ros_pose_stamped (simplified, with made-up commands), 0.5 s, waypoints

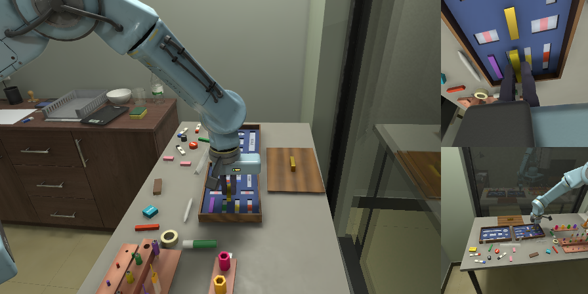R 602 -222 54, 0 0 -100, 70 -71 0, 9. Camera 241 -637 486, 56 66 -50, 74 -67 -6
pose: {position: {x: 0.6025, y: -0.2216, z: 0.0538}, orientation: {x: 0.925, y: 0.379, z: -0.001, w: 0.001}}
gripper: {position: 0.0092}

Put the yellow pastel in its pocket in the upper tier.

pose: {position: {x: 0.6042, y: -0.2444, z: 0.0380}, orientation: {x: 0.930, y: 0.368, z: -0.001, w: 0.003}}
gripper: {position: 0.0066}
